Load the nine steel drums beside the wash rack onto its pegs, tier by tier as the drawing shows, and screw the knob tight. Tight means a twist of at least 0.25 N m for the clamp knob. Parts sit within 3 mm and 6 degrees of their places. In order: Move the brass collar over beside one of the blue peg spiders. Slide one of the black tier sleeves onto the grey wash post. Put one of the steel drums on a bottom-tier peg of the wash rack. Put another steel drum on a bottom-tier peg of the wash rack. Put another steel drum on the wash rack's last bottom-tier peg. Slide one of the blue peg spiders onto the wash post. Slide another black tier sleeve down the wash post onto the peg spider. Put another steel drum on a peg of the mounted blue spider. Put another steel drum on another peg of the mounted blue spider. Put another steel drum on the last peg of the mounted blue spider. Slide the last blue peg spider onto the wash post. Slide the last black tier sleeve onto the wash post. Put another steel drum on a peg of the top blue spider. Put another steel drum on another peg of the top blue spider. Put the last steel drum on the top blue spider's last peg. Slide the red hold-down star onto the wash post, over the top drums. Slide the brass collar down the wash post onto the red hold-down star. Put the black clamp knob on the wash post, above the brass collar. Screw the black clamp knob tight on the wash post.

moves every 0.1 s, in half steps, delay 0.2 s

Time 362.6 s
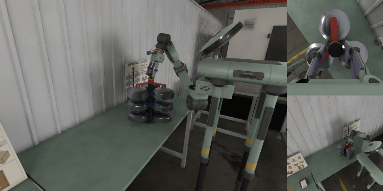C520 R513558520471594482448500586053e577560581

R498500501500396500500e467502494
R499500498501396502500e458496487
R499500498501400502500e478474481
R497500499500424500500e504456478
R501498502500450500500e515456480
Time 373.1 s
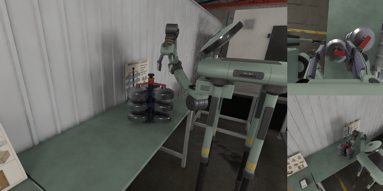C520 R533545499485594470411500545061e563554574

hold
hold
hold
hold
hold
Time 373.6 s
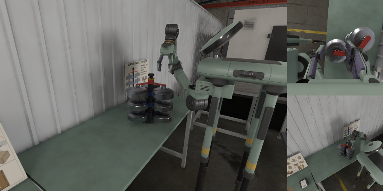C520 R532545499484594470411500545061e563555574

hold
hold
hold
hold
hold
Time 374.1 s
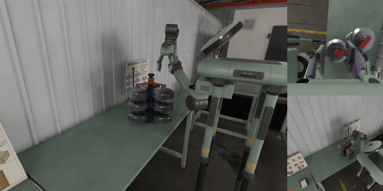C520 R532545499484594470411500545061e563555574

done
